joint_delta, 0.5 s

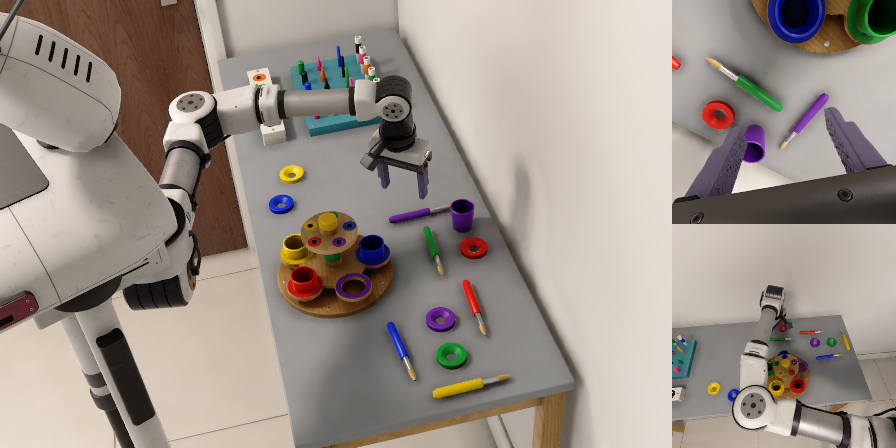R joints -58 94 88 96 90 89 114, 783 97 165, 8 4 -100, -46 89 0, 72. Torso joints 625. Base. Camera -9 -1046 1334, 36 65 -67, 83 -55 -10

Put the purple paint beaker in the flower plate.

R668468566277611413435500 B500500500
